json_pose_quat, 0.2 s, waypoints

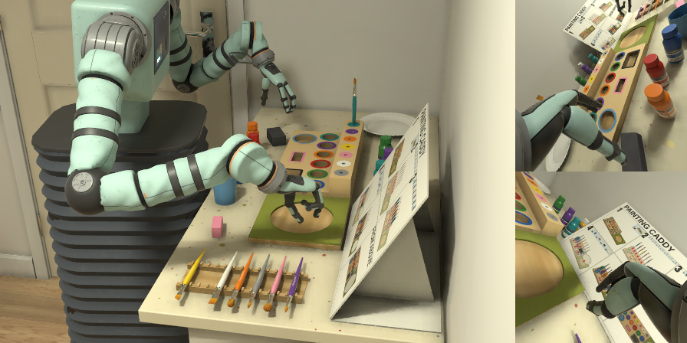R 433 -374 96, 19 10 -98, 95 26 20, 10, tips 13 23 105, 13 55 105, 5 37 62. L 351 186 120, 0 0 -100, -77 63 0, 80, tips 12 7 104, 18 -85 105, 3 -85 105. Base. Camera 425 -1572 780, -7 90 -44, 100 6 -3
{"right": {"position": [0.433, -0.374, 0.096], "rotation": [0.045, 0.603, 0.791, 0.095], "gripper": 0.010, "thumb": [0.013, 0.023, 0.105], "index": [0.013, 0.055, 0.105], "middle": [0.005, 0.037, 0.062]}, "left": {"position": [0.351, 0.186, 0.120], "rotation": [0.001, 0.428, -0.904, 0.000], "gripper": 0.080, "thumb": [0.012, 0.007, 0.104], "index": [0.018, -0.085, 0.105], "middle": [0.003, -0.085, 0.105]}, "base": [0.000, 0.000, 0.000]}

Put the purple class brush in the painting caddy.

{"right": {"position": [0.425, -0.419, 0.092], "rotation": [0.007, 0.657, 0.748, 0.091], "gripper": 0.011}, "left": {"gripper": 0.079, "index": [0.017, -0.085, 0.106]}}
